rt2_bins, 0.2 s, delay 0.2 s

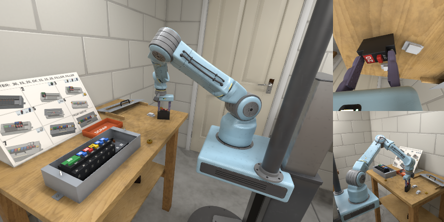R 497 -98 968, -1 0 -100, 92 40 0, 50. Camera 104 747 1325, 35 -86 -37, -91 -40 6

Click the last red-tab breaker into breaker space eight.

0 127 128 128 128 128 127 219
